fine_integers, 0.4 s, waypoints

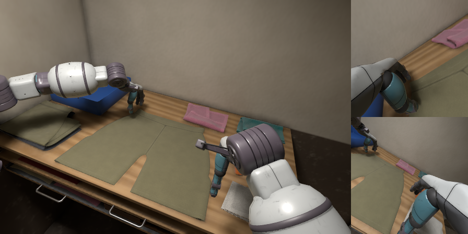R 630 -269 193, -2 9 -100, 98 22 0, 119, tips 21 -14 152, 30 130 154, 6 130 155. L 899 288 64, 0 0 -100, -98 -19 0, 69, tips 21 -13 153, 30 -103 155, 6 -103 154. Base. Camera 188 -336 683, 72 38 -58, 52 -85 9
62998,-26861,19298,-19184,-23961,-930,11900,2127,-1359,15191,2995,12958,15360,573,13026,15452,89850,28782,6357,-24211,19999,10,6937,2125,-1327,15338,2975,-10300,15481,601,-10309,15447,0,0,0

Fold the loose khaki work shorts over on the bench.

62942,-22543,19057,-19960,-24068,60,11900,2125,-1353,15192,2996,12954,15362,572,13022,15453,89815,28761,6344,-24212,20001,9,6972,2135,-1234,15339,2971,-10352,15478,600,-10303,15448,-5,-3,1
